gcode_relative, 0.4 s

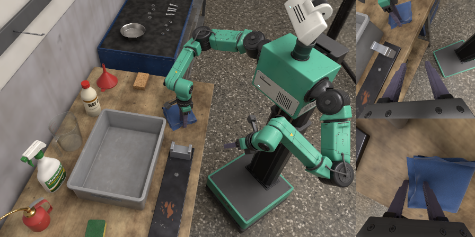R 406 -243 16, 1 2 -100, -25 -97 -2, 35. L 378 55 161, 1 -56 -83, -95 25 -18, 46. Camera 933 463 1116, -37 -52 -77, -83 56 2

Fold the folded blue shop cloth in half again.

T1 G91 G1 X-1.0 Y-6.1 Z-0.3 A-0.2 B0.1 C0.0 S15.2
